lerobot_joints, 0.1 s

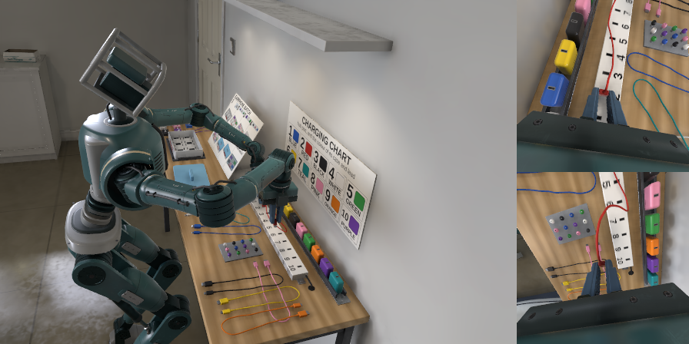R joints 112 58 -107 100 -78 90 -48, 459 -299 176, -1 0 -100, 100 -2 -1, 11. L joints 84 24 -101 76 -62 48 -52, 531 -11 49, 0 -61 -79, -100 0 -1, 16. Torso joints 306. Base. Camera 35 -1231 910, 31 82 -49, 94 -32 6
{"right_j1.pos": 111.6, "right_j2.pos": 57.7, "right_j3.pos": -107.0, "right_j4.pos": 100.4, "right_j5.pos": -78.4, "right_j6.pos": 89.8, "right_j7.pos": -48.0, "right_grip.pos": 10, "left_j1.pos": 84.4, "left_j2.pos": 23.7, "left_j3.pos": -101.4, "left_j4.pos": 76.0, "left_j5.pos": -62.2, "left_j6.pos": 47.8, "left_j7.pos": -52.1, "left_grip.pos": 14, "t1.pos": 306.4, "forward.pos": 0.0, "left.pos": 0.0, "turn_left.pos": 0.0}

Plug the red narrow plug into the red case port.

{"right_j1.pos": 111.6, "right_j2.pos": 57.6, "right_j3.pos": -107.0, "right_j4.pos": 100.2, "right_j5.pos": -78.3, "right_j6.pos": 89.9, "right_j7.pos": -48.1, "right_grip.pos": 0, "left_j1.pos": 84.1, "left_j2.pos": 23.2, "left_j3.pos": -102.1, "left_j4.pos": 75.6, "left_j5.pos": -62.9, "left_j6.pos": 47.6, "left_j7.pos": -51.7, "left_grip.pos": 0, "t1.pos": 306.1, "forward.pos": -0.1, "left.pos": 0.0, "turn_left.pos": 0.0}
